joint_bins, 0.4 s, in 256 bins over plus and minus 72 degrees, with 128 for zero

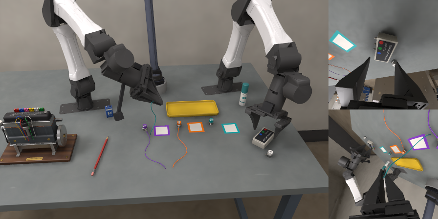R joints 31 -15 128 26 45 -97, 317 -43 154, 4 84 -53, -55 -43 -72, 5. L joints -2 14 105 49 72 -55, 412 295 50, 21 -30 -93, 81 58 -1, 66. Camera 1022 -174 656, -79 16 -59, 21 98 -1

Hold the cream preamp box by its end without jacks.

128 128 128 128 128 128 10 133 132 132 117 129 132 224
